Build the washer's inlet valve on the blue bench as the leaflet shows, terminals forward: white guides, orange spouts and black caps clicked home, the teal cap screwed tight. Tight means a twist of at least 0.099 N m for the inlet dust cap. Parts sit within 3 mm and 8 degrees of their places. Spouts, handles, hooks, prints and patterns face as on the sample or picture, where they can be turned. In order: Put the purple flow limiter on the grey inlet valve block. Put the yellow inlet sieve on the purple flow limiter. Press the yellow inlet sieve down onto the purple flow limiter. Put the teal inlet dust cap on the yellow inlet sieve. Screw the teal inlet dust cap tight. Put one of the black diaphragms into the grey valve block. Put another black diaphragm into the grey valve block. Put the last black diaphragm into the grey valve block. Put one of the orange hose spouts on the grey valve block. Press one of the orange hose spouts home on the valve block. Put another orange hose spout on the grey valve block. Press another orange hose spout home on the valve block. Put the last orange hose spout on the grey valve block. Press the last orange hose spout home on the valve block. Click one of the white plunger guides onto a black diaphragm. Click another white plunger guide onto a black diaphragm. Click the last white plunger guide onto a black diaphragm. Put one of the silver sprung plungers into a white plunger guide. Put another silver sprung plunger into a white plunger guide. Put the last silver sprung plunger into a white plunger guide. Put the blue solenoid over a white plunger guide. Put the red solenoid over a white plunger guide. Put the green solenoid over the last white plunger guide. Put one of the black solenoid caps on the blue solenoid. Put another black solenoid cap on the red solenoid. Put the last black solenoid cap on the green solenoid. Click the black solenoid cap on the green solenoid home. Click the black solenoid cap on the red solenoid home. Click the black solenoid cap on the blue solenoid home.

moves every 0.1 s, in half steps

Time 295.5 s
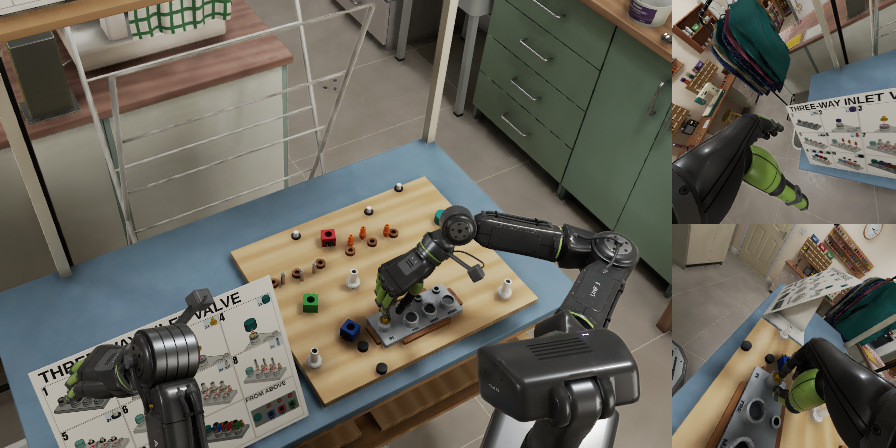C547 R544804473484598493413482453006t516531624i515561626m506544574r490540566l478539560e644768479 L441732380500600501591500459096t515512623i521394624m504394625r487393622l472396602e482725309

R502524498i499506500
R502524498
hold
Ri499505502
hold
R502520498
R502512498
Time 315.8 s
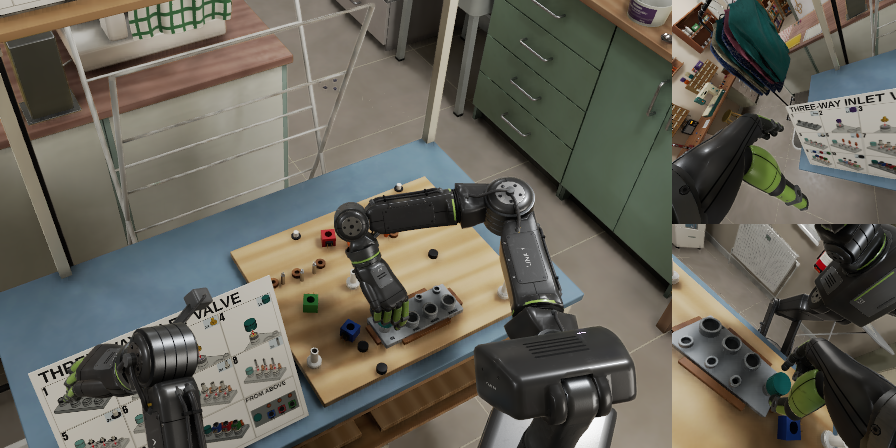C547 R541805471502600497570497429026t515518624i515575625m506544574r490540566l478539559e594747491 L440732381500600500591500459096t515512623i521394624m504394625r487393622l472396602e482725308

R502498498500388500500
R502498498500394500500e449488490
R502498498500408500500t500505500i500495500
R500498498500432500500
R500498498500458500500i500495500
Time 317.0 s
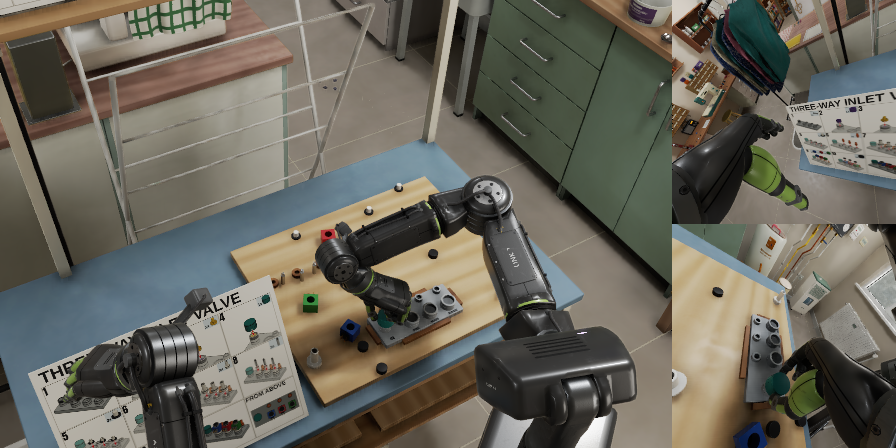C547 R541805471503600500600497507020t515519624i515566626m506544574r490540566l478539559e582744489 L441732380500600500591500459096t515512623i521394624m504394625r487393622l472396602e482725308

Rt501515498i502486496
Rm500500497r500500497l501500497
Ri502486496m500500497r500500497
Rt501514497m500500497r500500497l500500498
Rm500500497r500500497l500500498
R502500498
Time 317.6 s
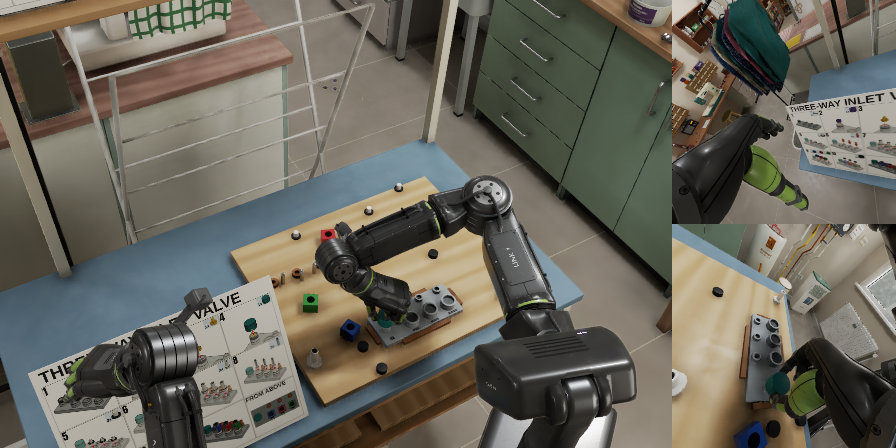C547 R541805471503600500600497507018t515521624i515565625m506544568r490540560l479540555e582744489 L440732381500600500591500459096t515512623i521394624m504394625r487393622l472396602e482725308

Rm500500497r500501497l500501498
hold
Rm500500497l500501498
hold
Rm500501498r500501499l500501498
R502500498500510500500
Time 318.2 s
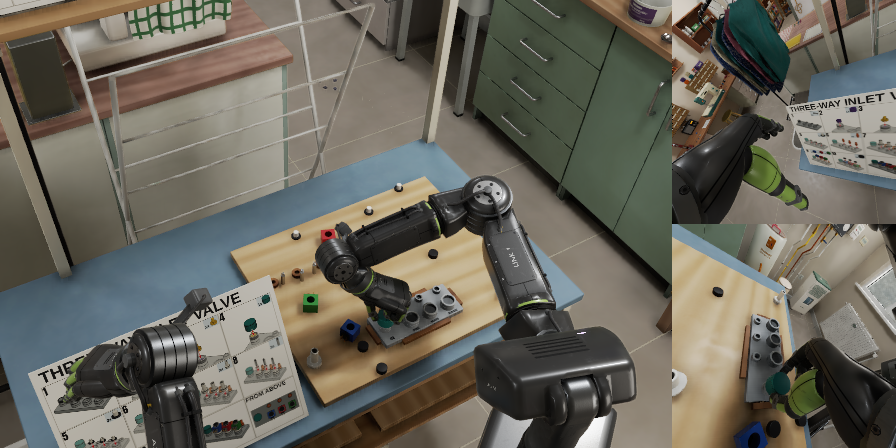C547 R541806471503600500600497506018t515521624i515565625m506545564r490541557l478541552e582744489 L440732380500600500591500459096t515512623i521394624m504394625r487393622l472396602e482725308

R502500498500522500500
R500500498500544500500m500500499r499501499e504500501
R500502498502566498500
R500502498502580500500
R500502498502588500500
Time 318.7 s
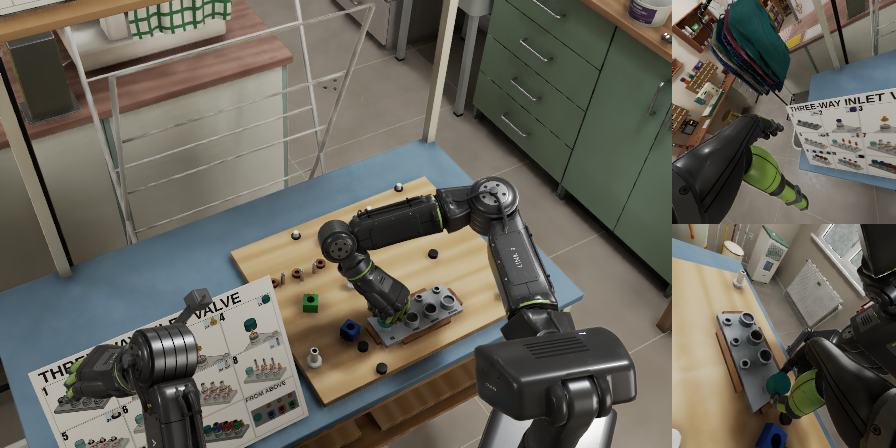C547 R541806471502600499589497454018t514522624i515565625m506545563r490542556l478542551e586746490 L440732380500600501591500459096t515512623i521394624m504394625r487393622l472396602e482725308

R502502498500592500500e547506508
R502500498500594500500
R500500498502594500500
R500502498502592500500
R500502500500592500500
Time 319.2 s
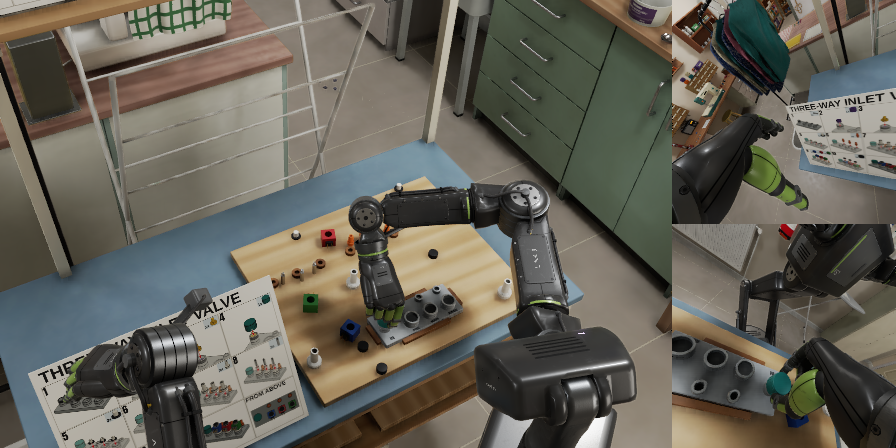C547 R540806471501600497525497403018t514522624i515565625m506545563r490542556l478542551e601749492 L441732380500600501591500459096t515512623i521394624m504394625r487393622l472396602e482725309

R502500500500594500500
R502500500502594500500
R502502500502592500500t504513497i502487496r500501499
R502502500502592500500
R502502500502594500500
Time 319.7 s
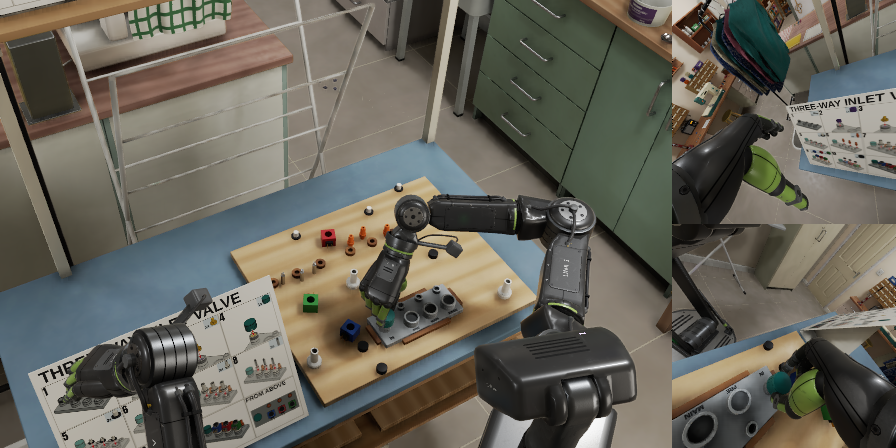C547 R540806471499600498443497418018t514523624i515566625m506545563r490543556l478542551e623757489 L440732380500600501591500459096t515512623i521394624m504394625r487393622l472396602e482725309

R502500500502594500500
R504502501502592500500e568534467
R504502501502592500500
R502500498502590500500
R504502499502586500500
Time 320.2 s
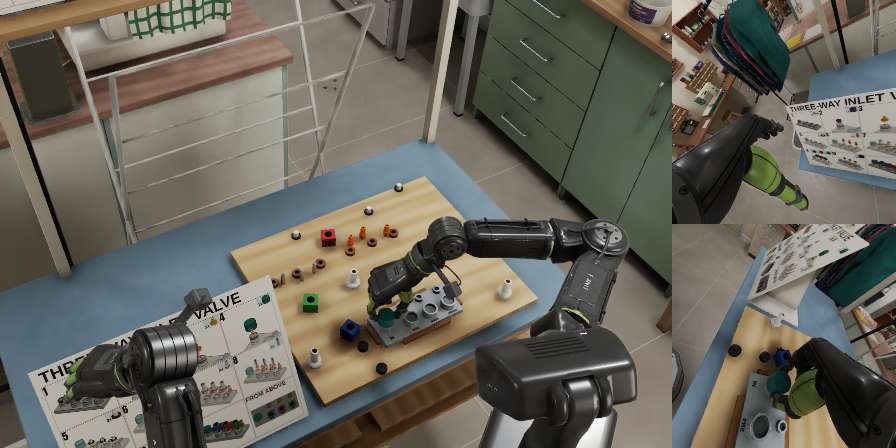C547 R540806472497600499401497487018t515523624i515566625m506545563r490543556l478542551e639764482 L440732380500600500591500459096t515512623i521394624m504394625r487393622l472396602e482725309

R504502499502580500500e512508492
R504500499502564500500
R502500498502546500500t501510498
R502500498500526500500
R502500498
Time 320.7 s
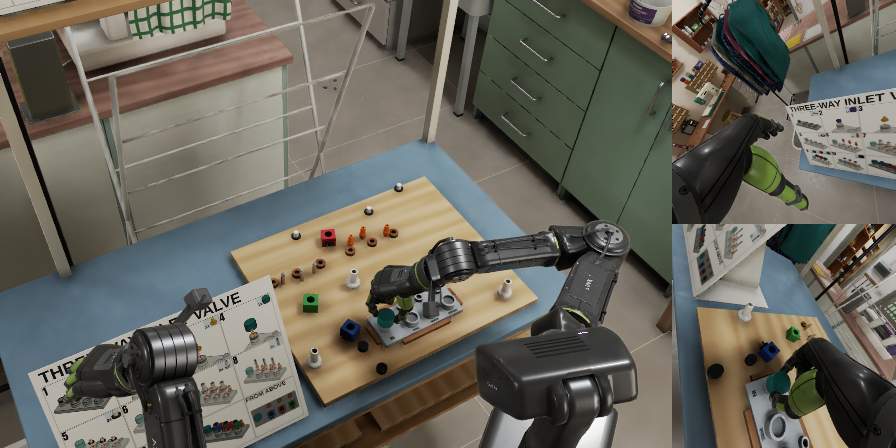C547 R540806472496600500405496530018t516523624i515566625m506545563r490543556l478542551e640764481 L440732380500600500591500459096t515512623i521394624m504394625r487393622l472396602e482725309

hold
hold
R502500498500498498500t500507499i501490498
Rt500502500i500498500
Rt500499500i500502500
R504502499502498500500t500497500i500504500
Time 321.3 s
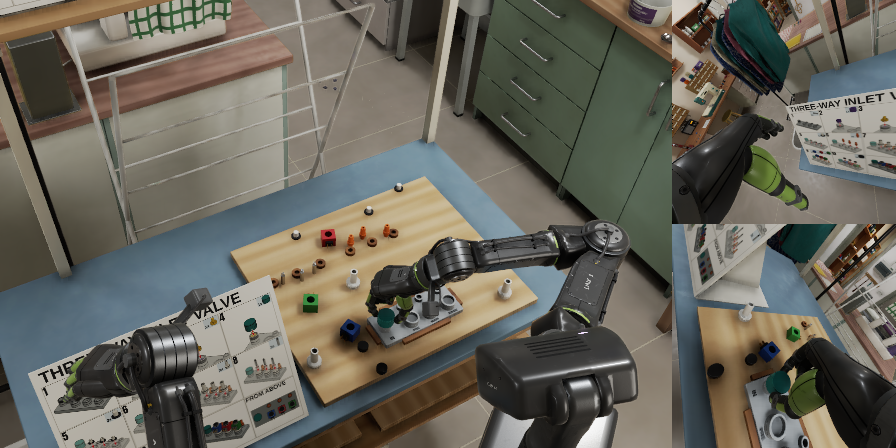C547 R540806472497600501404497529020t516521624i515568626m506545563r490543556l478542551e639764482 L441732380500600500591500459096t515512623i521394624m504394625r487393622l472396602e482725309

Rt500494500i500508500m500500501r500500501l500500501
R501498496500498500500i500508500m500499505r500499504l500499504
R499496496500488500500t499499500i500505500m500499506r500497505l500499503
R500496498500472500500i500501500m500500506r500498506l501498505
R500496498500446500500m500500506r500500504l500500503
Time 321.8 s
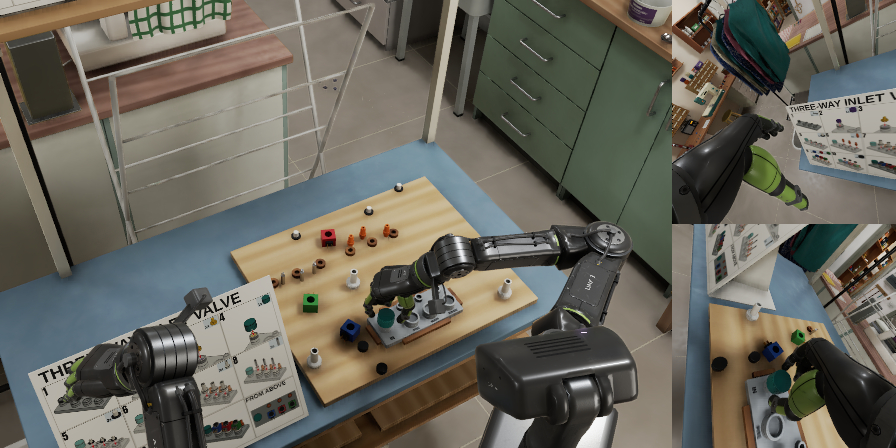C547 R540806472497600501401497514027t515518624i515576626m506544569r490540562l478540556e640764481 L440732381500600500591500459096t515512623i521394624m504394625r487393622l472396602e482725309

R501496496500424500500m500500505r500500504l500500503e498502502
R501496496498414500500r500500502l500500502
R501496496498410500500m500500502r500500502
R501496496500406500500r500500502
R501496494500398502500l501500501
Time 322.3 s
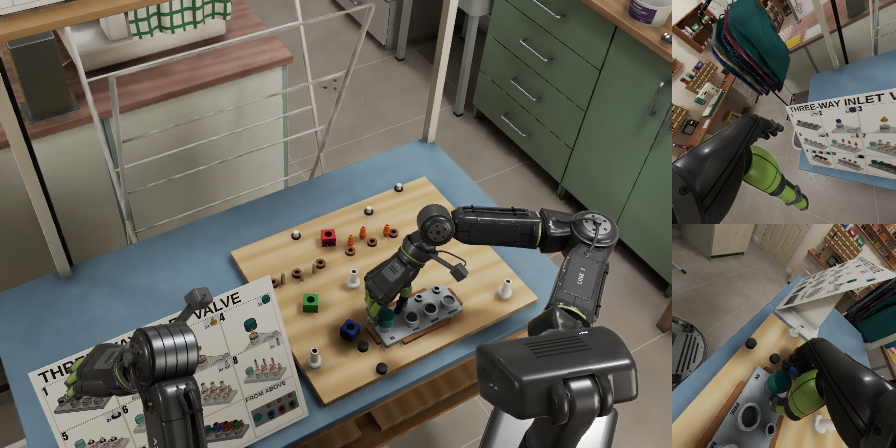C547 R540806472498600499422498437026t515518624i515576626m506544574r490540566l478540558e634761485 L441732381500600500591500459096t515512623i521394624m504394625r487393622l472396602e482725309

R501496494498392502500
R503496496498388500500
R503496496498386500500l500499501e395456523
R503496496498386500500
R503496496500386500500
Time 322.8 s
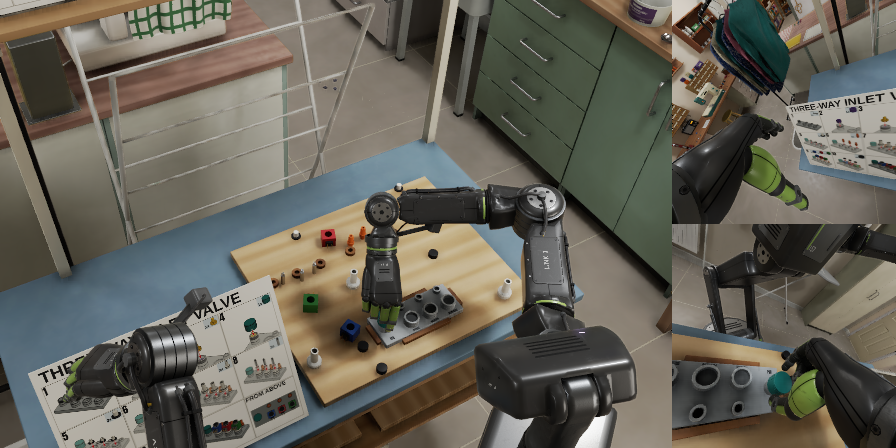C547 R541806471501600497514497401026t515518624i515576626m506544574r490540566l478539560e609751491 L440732381500600500591500459096t515512623i521394624m504394625r487393622l472396602e482725309

R503498496500386500500e400474500
R502498498500386500500
R502498498500386500500e424480491
R502500498498392500500
R502498498498400500500
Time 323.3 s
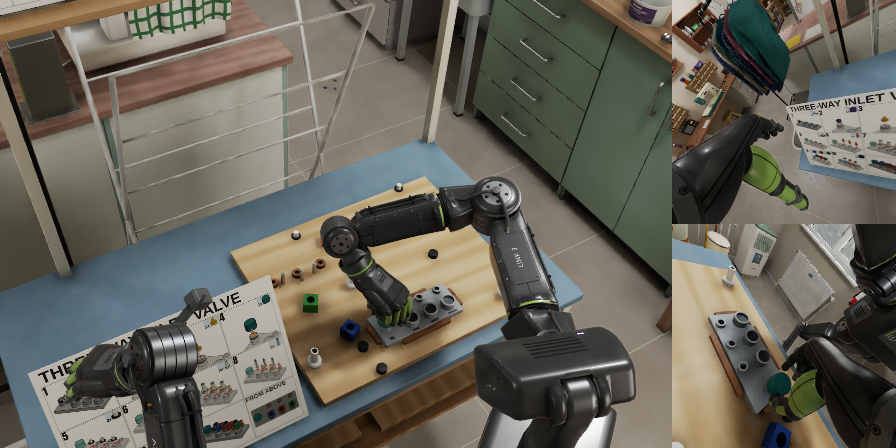C547 R541806471503600498592497461026t515518624i515576626m506544574r490540566l478539560e587746490 L440732380500600500591500459096t515512623i521394624m504394625r487393622l472396602e482725309

R502498498500416500500t500504501i500494500e465488491
R502498498500442500500
R502498498500466500500t500505500i500494500
R502498498500486500500t500499500i500493500
Ri500494500
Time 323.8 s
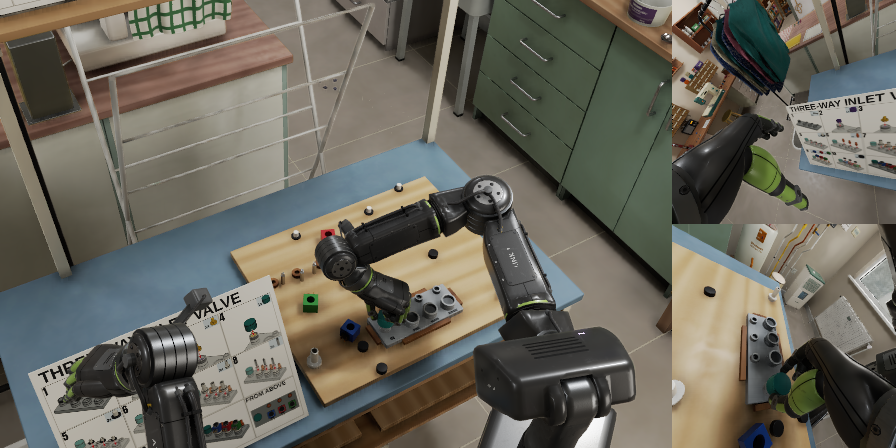C547 R541806472503600500600497499021t515519625i515567626m506544574r490540566l478539560e583744489 L440732380500600500591500459096t515512623i521394624m504394625r487393622l472396602e483725309

Ri501493500
R501498496500500500500i501493500
Rt500505499i501496499
R500498498t500511498i501492497m500500498r500500498l501500498
Rt501516497i502488496m500500497r500500497
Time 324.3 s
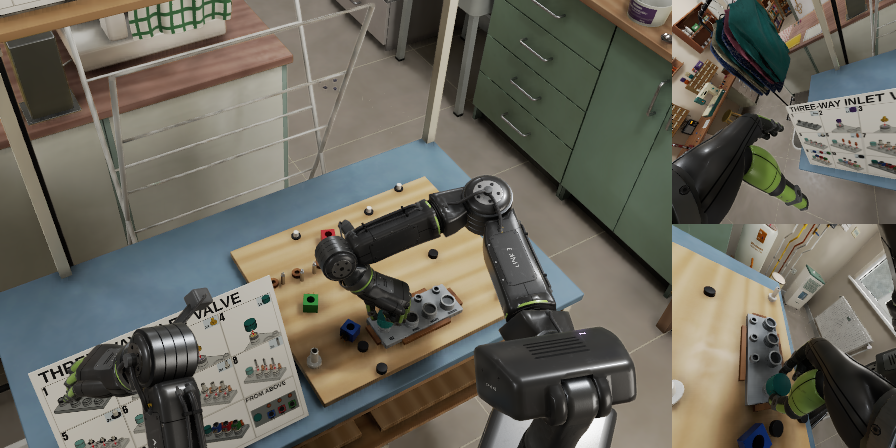C547 R541806471503600500600497499019t515520625i516563626m506544573r490540565l479539559e583744489 L440732380500600500591500459096t515512623i521394624m504394625r487393622l472396602e482725309

Rt501516497i502486496m500500497l501501497
Rt501516497m500500497r500500497
Ri502486495m500500497r500500497l501500497
R502498498500504500500m500500497r500500497l500500498
R502498498500514500500m500500497r500500497l500500498
R501500496502532500500m500500497r500500497l500500498
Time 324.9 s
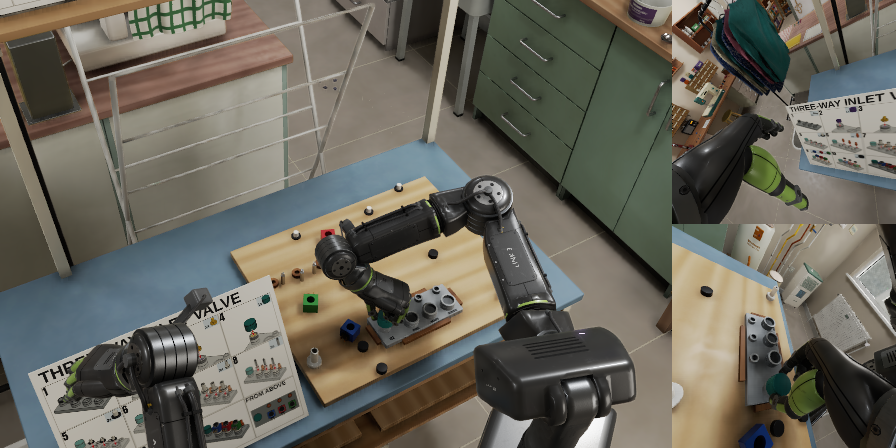C547 R541806471503600500600497497018t515520625i516563625m507544568r490540561l479540555e583744489 L440732380500600500591500459096t515512623i521394624m504394625r487393622l472396602e482725309

R501500496502552500500
R501500496500568500500t502516497m500500497r500501497l500501498
R501500496500580500500e533504507
R501500496502588500500
R501500496502592500500m500501498r500501499l500501499
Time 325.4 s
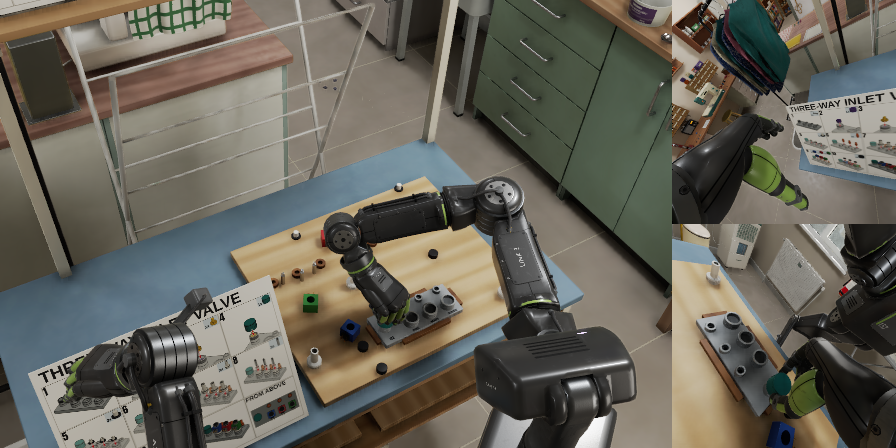C547 R541806471503600498577497436018t515521624i516563625m507544564r490541557l478541552e590746491 L440732380500600501591500459096t515512623i521394624m504394625r487393622l472396602e482725308

R500500498500592500500
R500500498500592500500e569512504
R500500498502592500500r499502499
R500500498502592502500
R500500498502592502500
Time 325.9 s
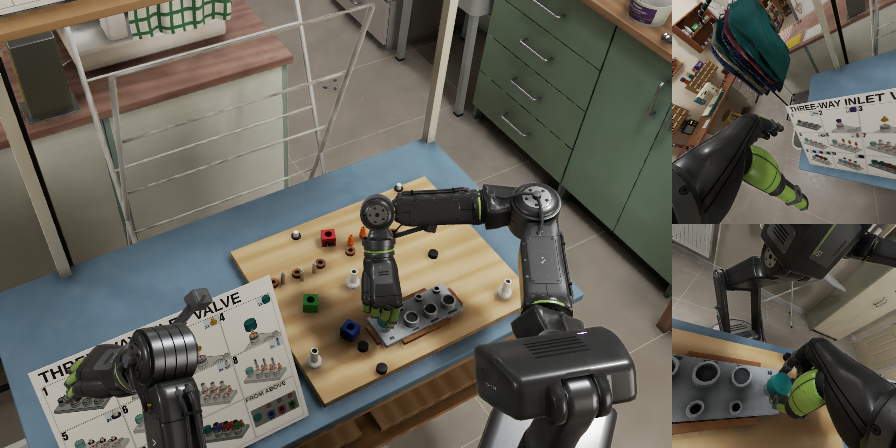C547 R540806471500600497502497400018t515521624i516564625m507545563r490543556l478541551e609751491 L440732380500600501591500459096t515512623i521394624m504394625r487393622l472396602e482725308

R500500498502590500500
R500500498502590500500
R500500498502592500500
R500500498502592500500t504515497
R500500498502592500500
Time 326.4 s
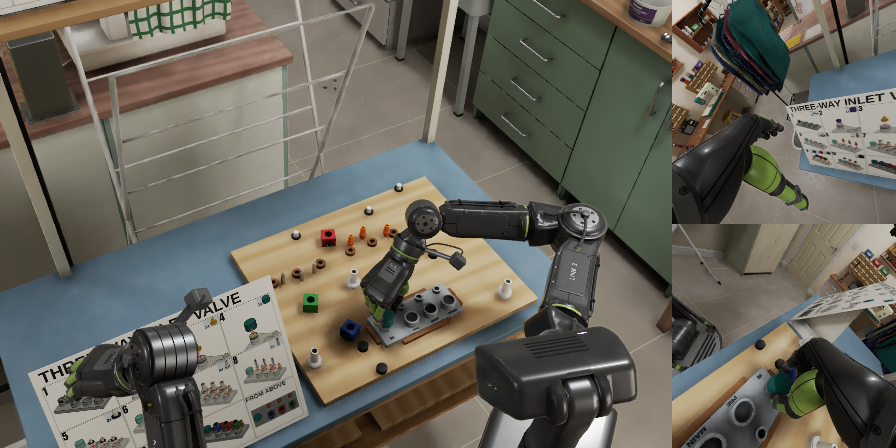C547 R540806471499600497426497432018t515522624i516564625m507545563r490543556l478542551e631759486 L440732380500600500591500459096t515512623i521394624m504394625r487393622l472396602e482725309

R502500498504590501500e555530471
R502500498504588501500
R502500498504584501500
R502500498502578500500
R502500498502566500500t501513497
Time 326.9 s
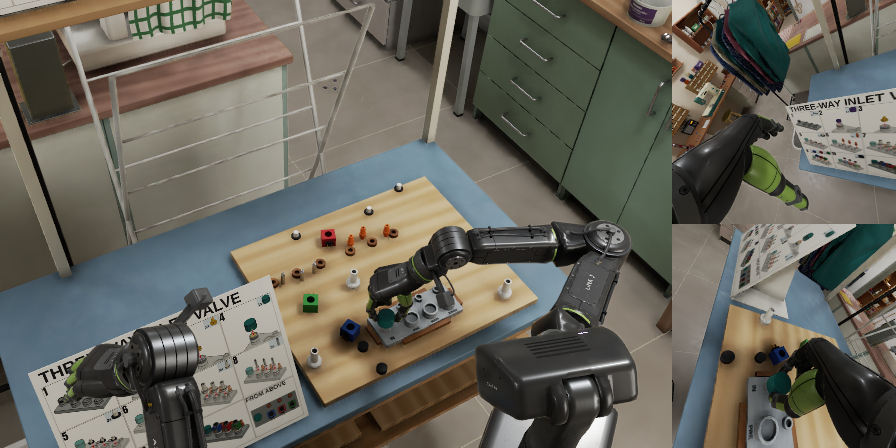C547 R539806471497600499400497505018t516522624i516565625m507545563r490543556l478542551e640764481 L441732381500600500591500459096t515512623i521394624m504394625r487393622l472396602e482725309

R502500498502546500500
R500500498502528500500
hold
R503500496
hold
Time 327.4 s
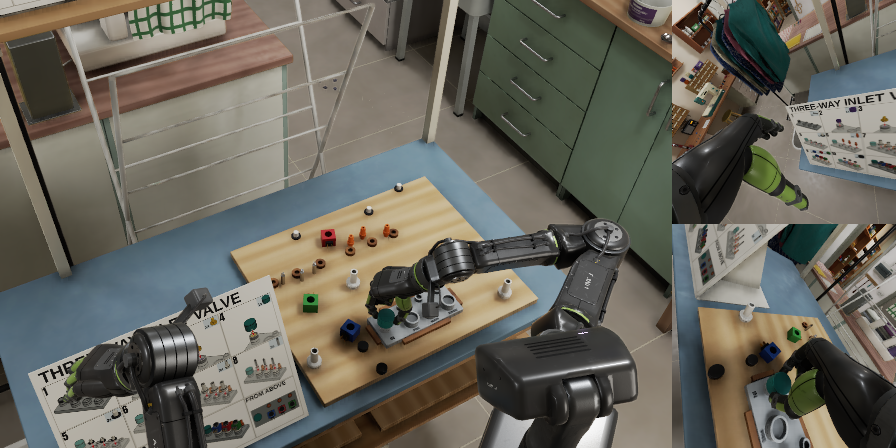C547 R539806472496600500404497528018t516522624i516564625m507545563r490543556l478542551e639763482 L441732381500600500591500459096t515512623i521394624m504394625r487393622l472396602e482725309

hold
Rt501508499i501491498e496508499
R503500496502496498500t500501500i500498500
Rt500498500i500502500
Rt500496500i500503500
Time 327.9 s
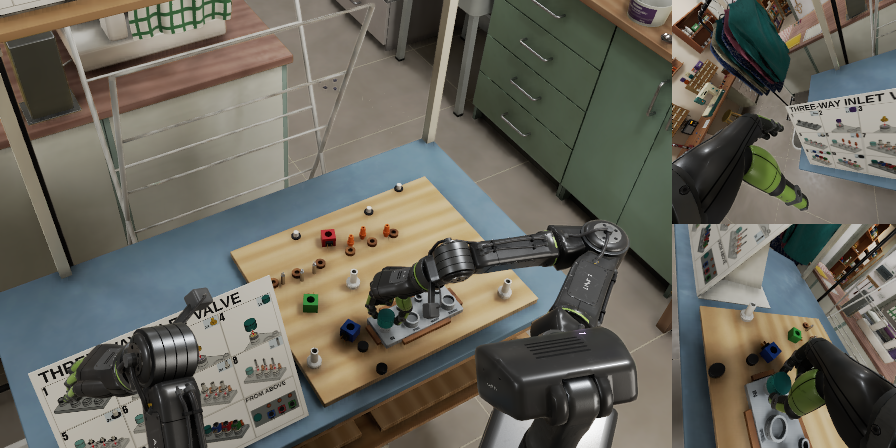C547 R540806472497600501404497527021t516520624i515566626m507545563r490543556l478542551e639764482 L441732380500600500591500459096t515512623i521394624m504394625r487393622l472396602e482725309

R503500496500500500500t500494500i500509500m500499502r500499501l500499501
R500498498500498500500t499496500i500510500m500499506r500499502l500499504
R500496498500488500500t499500500i500507500r500498506l500499503
R501496496500472500500t499502500i500502500m500500506r500499504l501499505
R503496496500446500500m500500506r500499507l501499504
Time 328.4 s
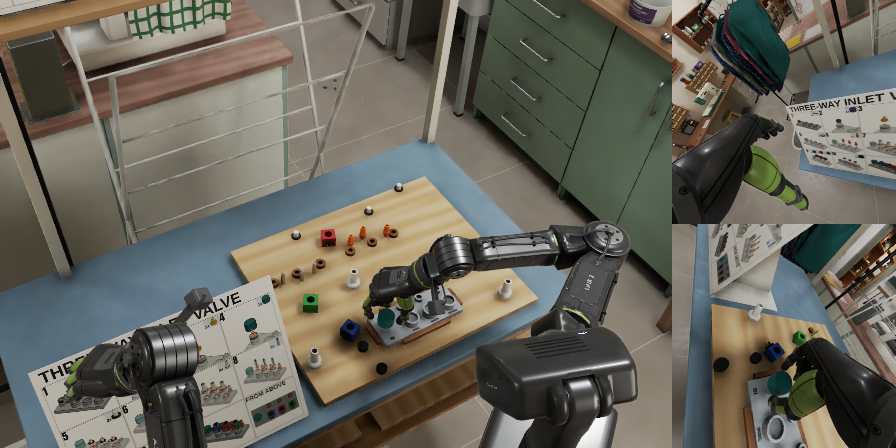C547 R540807471497600500401497512028t515517624i515576626m507544570r490541561l478540556e640764481 L441732381500600500591500459096t515512623i521394624m504394625r487393622l472396602e482725309

R503496496500424500500l501499504
R501496496500414500500m500500503r500499503
R501496496498412500500r500500502
R503496496498406502500l500500501
R503496496498398502500
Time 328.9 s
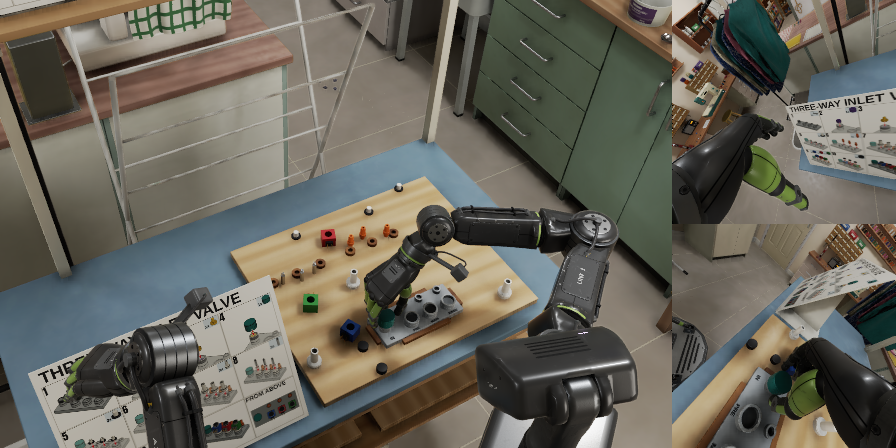C547 R540806471498600498423497436027t515518624i515575626m507544574r490540566l478539559e634761485 L440732381500600500591500459096t515512623i521394624m504394625r487393622l472396602e482725309

R503496496500392500500
R503496496500388500500e400456528
R501496496498386500500
R503496496498386500500
R503498496498386500500e394470507
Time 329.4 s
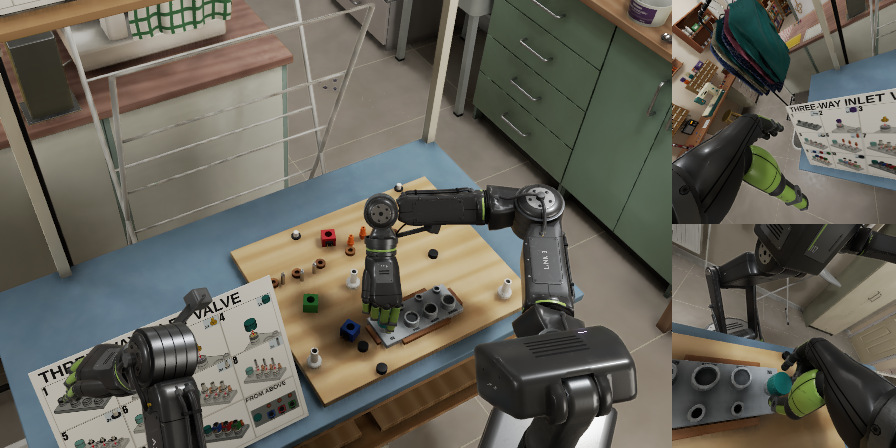C547 R541806471501600497515497401027t515518624i515575626m507544574r490541566l478539560e608751492 L440732381500600500591500459096t515512623i521394624m504394625r487393622l472396602e482725308

R505498497500386500500
R504496499500386500500e411478494
R502498498500386500500
R502498498500390500500e437482489
R502498498500398500500
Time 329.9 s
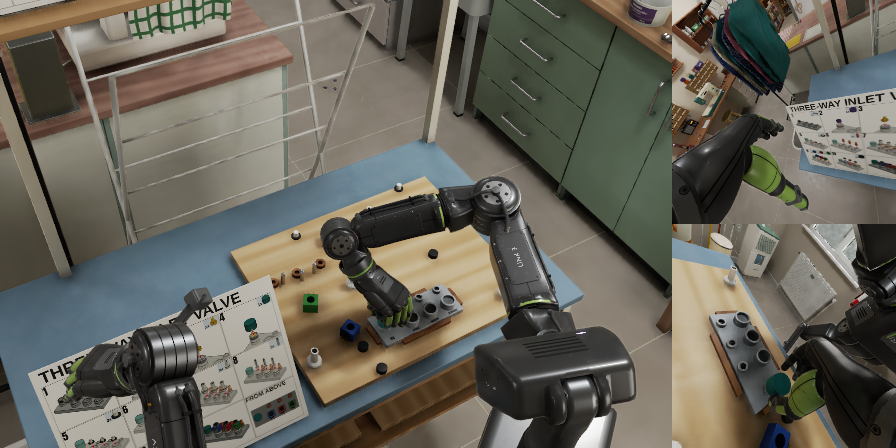C547 R541806471503600499593497463027t515518624i515575626m507544574r490541566l478539560e587746490 L440732381500600500591500459096t515512623i521394624m504394625r487393622l472396602e482725309

R502498500500416500500t500505500i500494500
R502498498500442500500
R502498498500466498500t500505500i500494500
Rt500499500i500494500
R502498498500498500500i500494500
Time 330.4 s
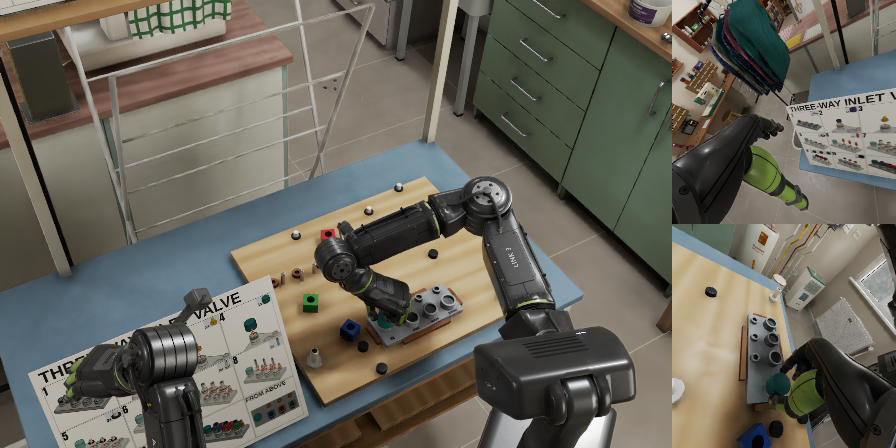C547 R541806471504600500600496501022t516519625i516567626m507544574r490541566l478539560e582745489 L440732380500600500591500459096t515512623i521394624m504394625r487393622l472396602e482725308

Ri500494500
Ri500493500
R500498498500500500500t500504499i500496499
Rt500510498i501493497m500500499r500500498l501500499
Rt500515498i502488496m500500497r500500497l501500497
Rt500516497i502486495
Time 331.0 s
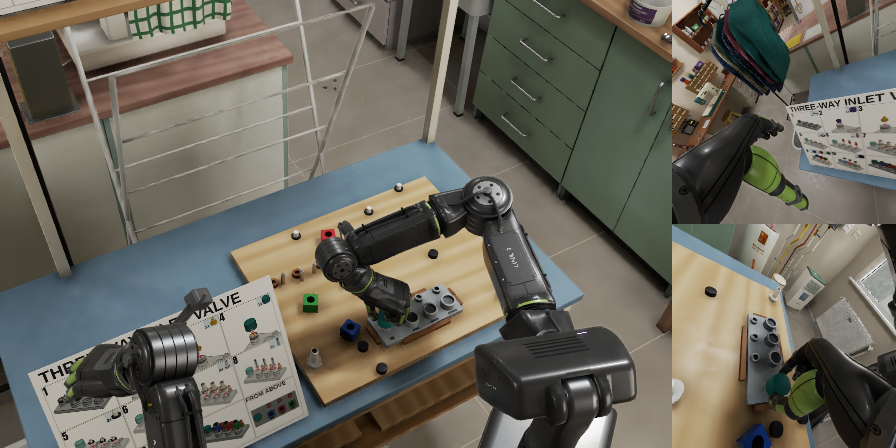C547 R541806471503600500600497501019t515520624i515564625m507544573r490541565l479539559e583745489 L440732380500600500591500459096t515512623i521394624m504394625r487393622l472396602e482725308

Rm500500497r500500497l501500497
Rm500500497r500500497l501501497
R503498496500504500500m500500497
R503498496500514500500m500500497r500500497l500500498
R501500496500530500500m500500497l500500498e504498501
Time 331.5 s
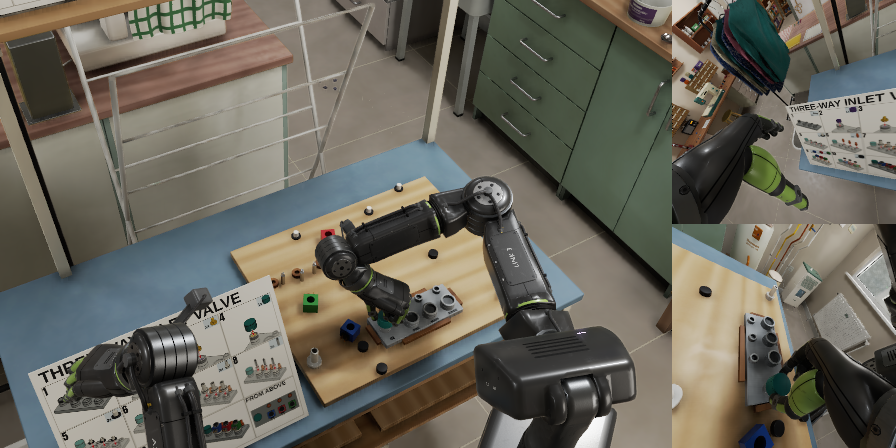C547 R541806471503600500600497493018t515520624i515563625m507544567r490540560l479540554e583745489 L440732381500600500591500459096t515512623i521394624m504394625r487393622l472396602e482725308

R501500496500552500500
R501500496502570500500m500500497r500501497l500501498
R501500496502582500500
R501500496500588500500e544506507
R501500496500590500500t502514497m500501498r500501499l500501499
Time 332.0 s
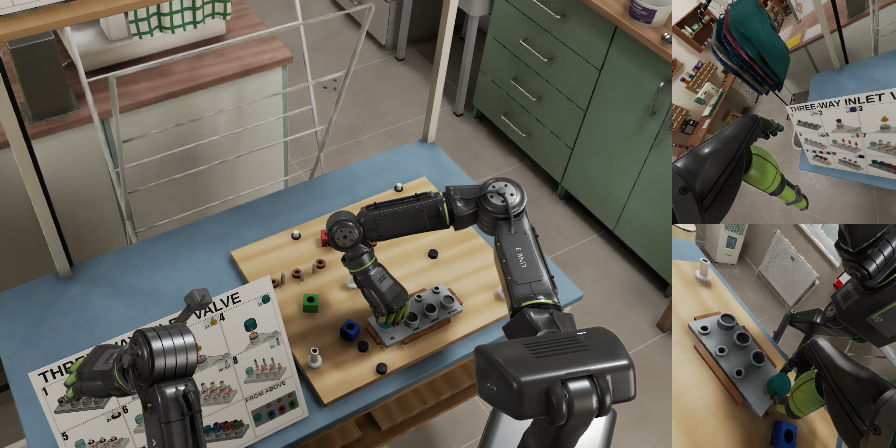C547 R541806471503600498572497431018t514521624i515563625m507544564r490541557l478541552e590747491 L440732380500600500591500459096t515512623i521394624m504394625r487393622l472396602e482725308

R500500498502592500500
R500500498502592500500
R500500498500592502500r499501499e575514501
R500500498500592502500
R500500498502592500500
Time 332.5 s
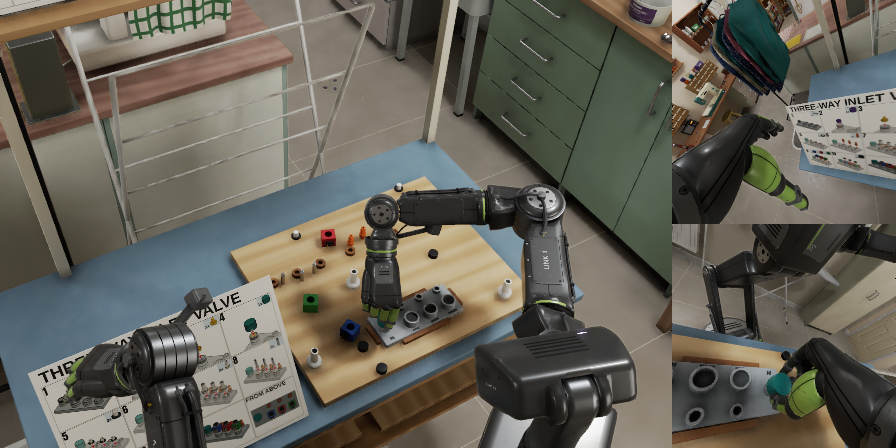C547 R540806470500600497495497400019t514521624i515564625m507545563r490542556l478542551e609751491 L440732380500600500591500459096t515512623i521394624m504394625r487393622l472396602e482725308

R500500500502592500500
R500500500502592500500
R502500500502592500500
R502500500502592500500
R502500500502592500500
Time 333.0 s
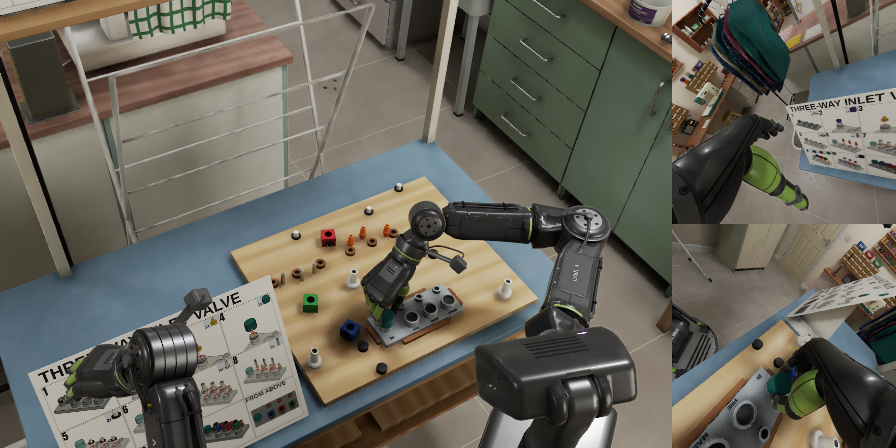C547 R540806471498600497422497438018t514522624i515564625m507545563r489542556l478542551e630759486 L440732380500600500591500459096t515512623i521394624m504394625r487393622l472396602e482725308

R502500500504590501500t504513498r500501500e561532470
R502500498504588501500
R502500498502584500500
R504500499502578500500
R504500499502566500500
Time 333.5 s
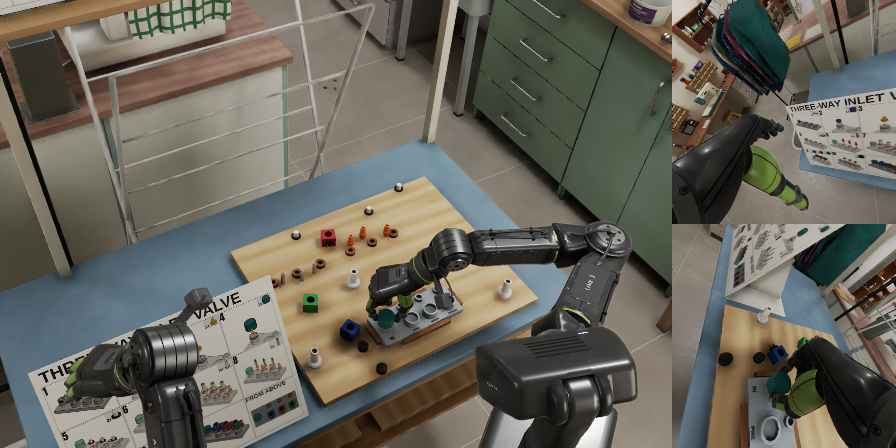C547 R540806472497600499400497503018t516522624i515565625m507545563r490543556l478542551e641764481 L441732381500600500591500459096t515512623i521394624m504394625r487393622l472396602e482725309

R502500498502546500500
R502498498502528498500
hold
Rt500512498
R503500496502500500500
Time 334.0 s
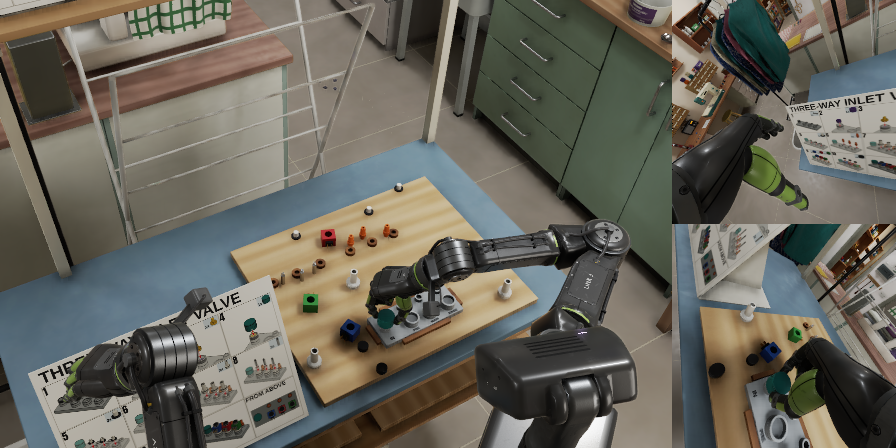C547 R539806472497600500404497527018t516522624i515565625m507545563r490543556l478542551e640763482 L440732381500600500591500459096t515512623i521394624m504394625r487393622l472396602e482725309

hold
hold
R504500499502498498500t500507499i501490498
R504500499502496498500t500501500i500498500
Rt500498500i500502500
